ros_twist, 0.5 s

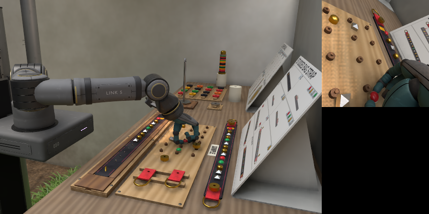R 586 46 784, 0 0 -100, 76 65 0, 7, tips 14 24 91, 15 51 91, 6 37 62. Base. Camera 778 -741 1140, -32 91 -28, 94 33 1

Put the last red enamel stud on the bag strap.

twist: {linear: {x: -0.020, y: -0.014, z: 0.035}, angular: {x: 0.00, y: 0.00, z: -0.10}}
gripper: {position: 0.004}
thumb: {thumb_x: 0.000, thumb_y: 0.002, thumb_z: -0.003}
index: {index_x: 0.001, index_y: -0.004, index_z: -0.002}
middle: {middle_x: 0.000, middle_y: 0.000, middle_z: -0.005}
cmd_vel: {linear: {x: 0.000, y: 0.000}, angular: {z: 0.000}}
